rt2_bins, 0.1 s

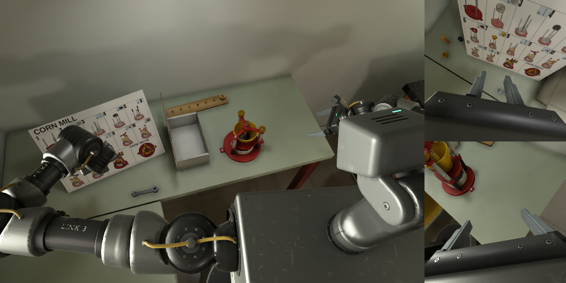R 586 -260 136, 31 54 -79, 87 -50 0, 108. L 406 575 249, 36 30 -88, 52 -85 -8, 39. Base. Camera -38 243 1128, 49 -6 -87, -7 -100 2

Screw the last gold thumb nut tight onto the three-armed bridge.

0 128 128 128 128 128 128 5 119 147 117 131 124 149 157 128 128 128
